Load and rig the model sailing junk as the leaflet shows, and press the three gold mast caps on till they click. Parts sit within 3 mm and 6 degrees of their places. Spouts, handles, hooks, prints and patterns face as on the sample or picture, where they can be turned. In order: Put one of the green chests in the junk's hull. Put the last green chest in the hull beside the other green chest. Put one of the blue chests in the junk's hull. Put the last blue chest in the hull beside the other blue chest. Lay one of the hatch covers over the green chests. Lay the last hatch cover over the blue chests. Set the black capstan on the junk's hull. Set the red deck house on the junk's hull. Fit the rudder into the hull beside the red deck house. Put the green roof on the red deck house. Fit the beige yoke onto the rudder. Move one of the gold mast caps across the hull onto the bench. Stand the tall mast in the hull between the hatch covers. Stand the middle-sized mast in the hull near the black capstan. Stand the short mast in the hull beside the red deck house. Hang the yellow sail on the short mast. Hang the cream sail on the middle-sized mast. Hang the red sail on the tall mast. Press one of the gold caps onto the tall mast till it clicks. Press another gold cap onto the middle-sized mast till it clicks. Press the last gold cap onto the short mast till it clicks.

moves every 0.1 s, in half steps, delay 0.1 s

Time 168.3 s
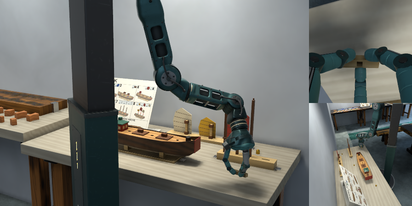C514 R577650588500600500468500595020t500482651i514508651m482510653e510568597

R452436574500472500500
R448450581501470501500
R445462587501470501500
R442472592501470501500
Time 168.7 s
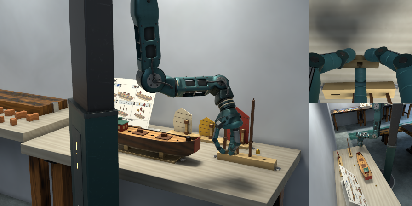C514 R568636602500600499450501586020t500483651i514508651m482510653e497570596

R440478594501468501500
R440480594501468501500
R440482594501468501500
R442482595501468501500
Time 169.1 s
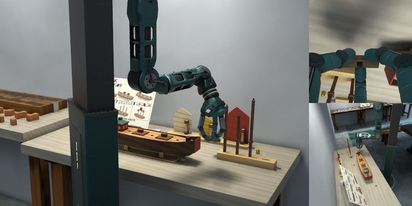C514 R556630621500600499432501573020t500483651i514508651m482510653e492570593

R440482594501466501500
R439480592501466501500
R432480588501466501500
R428482584501466501500
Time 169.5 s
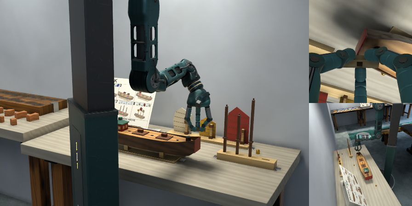C514 R543626640500600499416501555020t500483651i514508651m482510653e493570594

R422482581501464501500
R418480576501466501500
R412480570501466501500
R410480565501466501500
